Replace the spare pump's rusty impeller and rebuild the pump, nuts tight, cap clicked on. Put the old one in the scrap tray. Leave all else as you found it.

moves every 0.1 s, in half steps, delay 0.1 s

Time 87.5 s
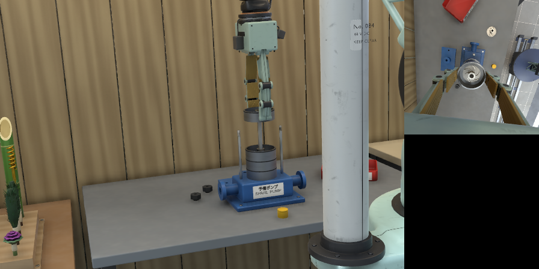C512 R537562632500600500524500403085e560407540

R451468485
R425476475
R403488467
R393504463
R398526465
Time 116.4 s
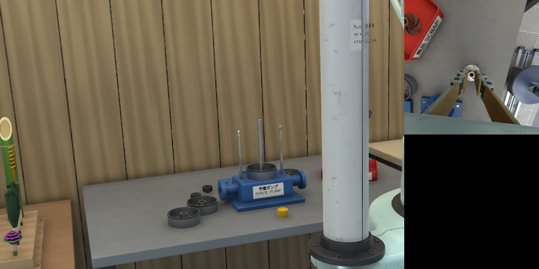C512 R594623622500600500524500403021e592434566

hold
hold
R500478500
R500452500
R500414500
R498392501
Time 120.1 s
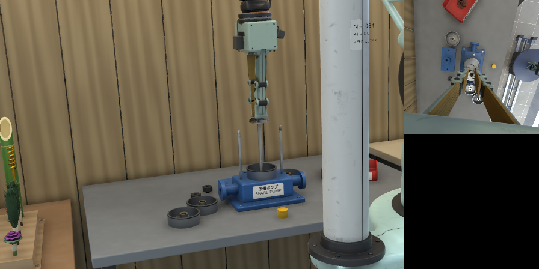C512 R538568632500600500524500403020e559411544

R500592500
R500602500
R500602500
R500594500
R500582500
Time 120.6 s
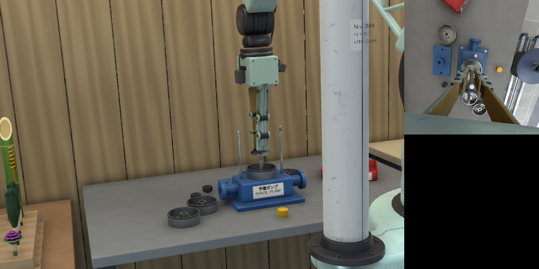C512 R538591632500600499524499403020e557421553

R499558498
R500532500
R502510499
hold
R500502500
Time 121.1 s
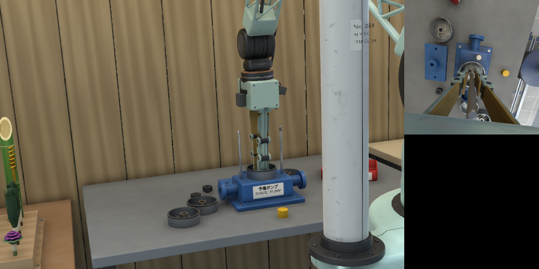C512 R537604632500600500524500403020e555429559

hold
R500502500500500500512
hold
hold
hold
R500494500
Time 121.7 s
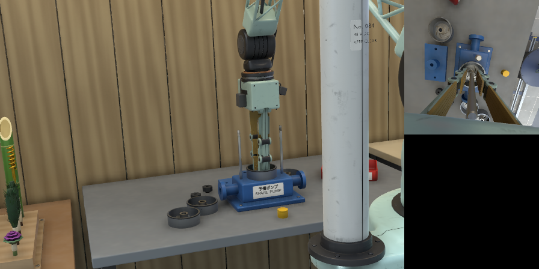C512 R538605632500600500524500403033e555429559

R500472500
R500444500500500500540
R500408500500500500540
R499386498500500500540
R500370500500500500540
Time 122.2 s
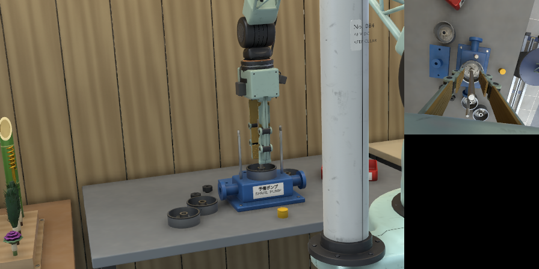C512 R538591632500600501524501403063e557419551

R500372500497500499534
R498394501497500499500
R492418497
R472442482
R445456466
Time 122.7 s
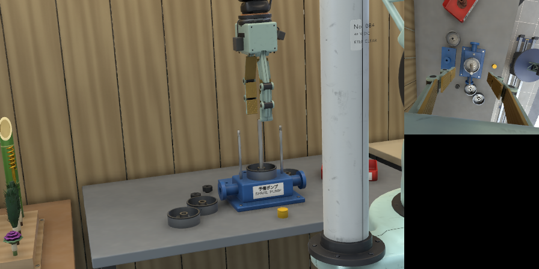C512 R537564632500600501524501403104e559407541

R416472446
R397486435
R390498429
R390506429
R393524430
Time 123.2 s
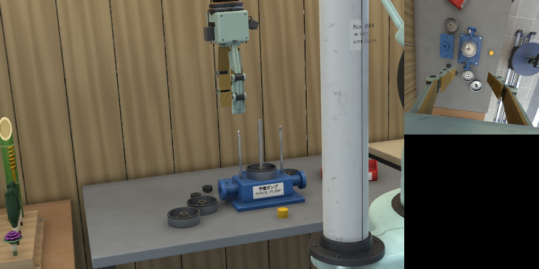C512 R512558616501600501524501403104e545401528

R398544437
R410570443
R421590448
R438606460
R453616469
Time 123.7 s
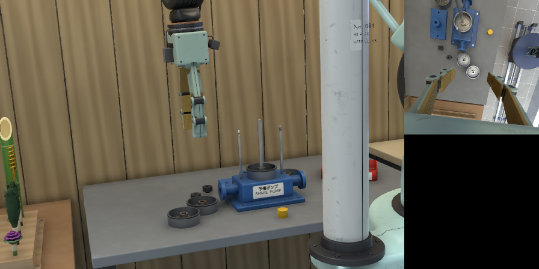C512 R490571602502600501524500403104e531405527

R468624479
R478628486
R488620492
R497604497
R502570499
